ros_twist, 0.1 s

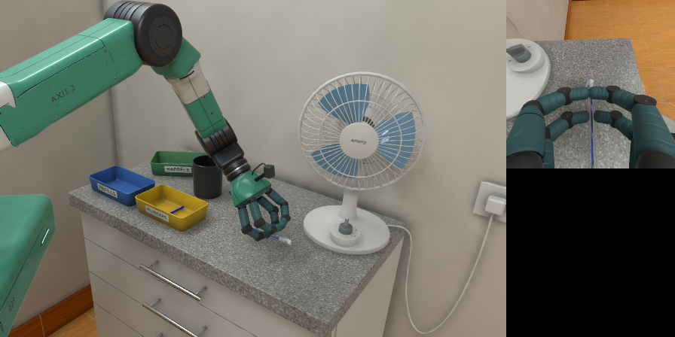R 574 275 58, 49 -49 -72, -71 -71 0, 0, tips 18 -8 130, 18 5 130, -18 11 130, -18 -10 131. Camera 372 -507 573, 16 90 -41, 99 -16 4

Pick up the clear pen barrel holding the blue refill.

twist: {linear: {x: -0.082, y: 0.067, z: 0.056}, angular: {x: 0.11, y: -0.08, z: 0.08}}
gripper: {position: 0.000}
thumb: {thumb_x: 0.000, thumb_y: 0.000, thumb_z: 0.000}
index: {index_x: 0.000, index_y: 0.000, index_z: 0.000}
middle: {middle_x: 0.000, middle_y: 0.000, middle_z: 0.000}
ring: {ring_x: 0.000, ring_y: 0.000, ring_z: 0.000}
